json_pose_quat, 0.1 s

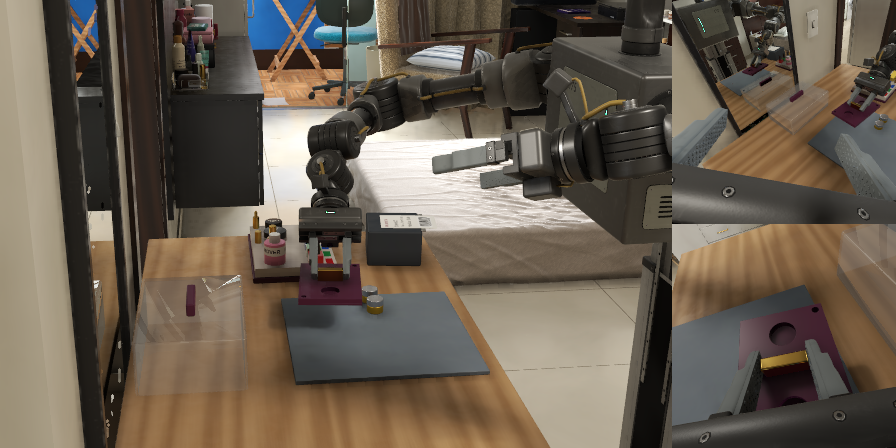R 560 -23 945, 12 81 -57, 99 -15 0, 43. L 460 396 1244, 71 -62 -32, -70 -61 -38, 110. Base. Camera 801 1455 1577, -16 -93 -34, -99 16 1
{"right": {"position": [0.560, -0.023, 0.945], "rotation": [0.301, -0.673, -0.579, -0.349], "gripper": 0.043}, "left": {"position": [0.460, 0.396, 1.244], "rotation": [0.091, 0.687, -0.435, 0.575], "gripper": 0.110}, "base": [0.000, 0.000, 0.000]}

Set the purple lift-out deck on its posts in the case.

{"right": {"position": [0.564, -0.067, 0.964], "rotation": [0.274, -0.717, -0.521, -0.373], "gripper": 0.033}, "left": {"position": [0.460, 0.395, 1.244], "rotation": [0.090, 0.687, -0.435, 0.575]}}
